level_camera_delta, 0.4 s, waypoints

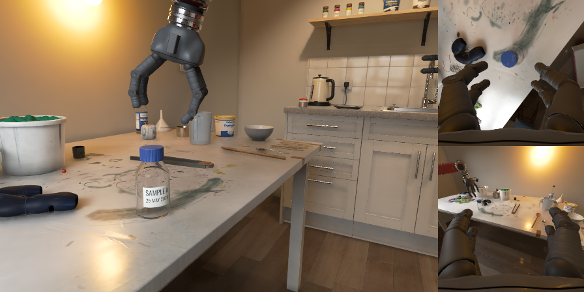R 607 -74 845, -99 7 14, 14 -3 99, 126, tips 18 -74 147, 18 74 147, -18 74 147, -18 -74 147. L -104 38 573, -27 95 13, 95 29 -11, 79, tips 19 48 147, 18 -47 146, -18 -48 146, -18 47 146. Camera 260, 0 19 98, 100 -1 0

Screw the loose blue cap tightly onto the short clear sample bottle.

R500500500 L514484494512486510501t500500500i500500500m500500500r500500500
